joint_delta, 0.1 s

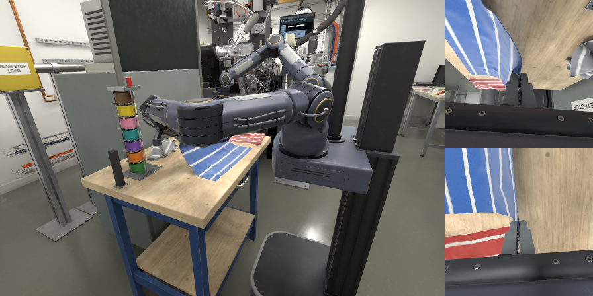R joints 19 45 28 90 -38 52 -64, 535 -180 961, 6 17 -98, 100 -1 6, 2. L joints 56 73 77 85 -52 67 110, 536 191 960, 6 -67 -74, 100 4 4, 2. Torso joints 588. Base. Camera 12 847 1247, 42 -83 -37, -90 -44 -3

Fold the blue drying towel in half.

R497503496495494497502498 L495498497494495495499498 B500500500
